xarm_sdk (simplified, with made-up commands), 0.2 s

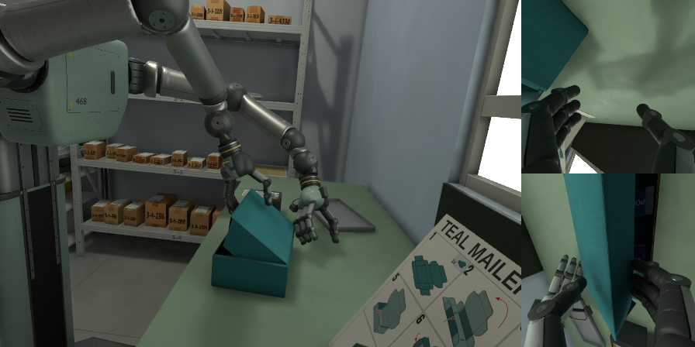R 547 59 939, 45 0 -89, -89 -1 -45, 64, tips 0 -41 145, 23 41 146, 0 41 146, -23 41 146. L 736 105 856, 30 -58 -76, 74 65 -20, 83, tips 0 52 145, 23 -49 146, 0 -49 146, -23 -48 146. Base. Camera 695 -742 1218, -16 96 -23, 98 18 7
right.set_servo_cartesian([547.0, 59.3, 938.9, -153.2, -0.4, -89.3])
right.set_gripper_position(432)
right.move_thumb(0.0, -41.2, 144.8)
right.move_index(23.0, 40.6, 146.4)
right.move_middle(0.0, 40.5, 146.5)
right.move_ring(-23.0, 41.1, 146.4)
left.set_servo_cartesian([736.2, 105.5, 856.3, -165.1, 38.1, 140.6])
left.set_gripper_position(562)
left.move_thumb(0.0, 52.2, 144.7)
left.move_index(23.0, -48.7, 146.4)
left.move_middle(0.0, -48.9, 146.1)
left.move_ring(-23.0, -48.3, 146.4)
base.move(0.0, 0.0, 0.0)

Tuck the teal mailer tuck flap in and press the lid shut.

right.set_servo_cartesian([550.4, 58.7, 931.4, -160.9, -0.4, -89.3])
right.set_gripper_position(452)
right.move_thumb(0.0, -43.5, 144.7)
right.move_index(23.0, 41.4, 146.5)
right.move_middle(0.0, 41.5, 146.5)
right.move_ring(-23.0, 42.1, 146.3)
left.set_servo_cartesian([736.7, 105.2, 855.7, -165.1, 38.0, 140.6])
left.set_gripper_position(437)
left.move_thumb(0.0, 42.2, 144.7)
left.move_index(23.0, -37.7, 146.4)
left.move_middle(0.0, -37.9, 146.1)
left.move_ring(-23.0, -37.3, 146.4)
base.move(0.0, -0.1, 0.0)
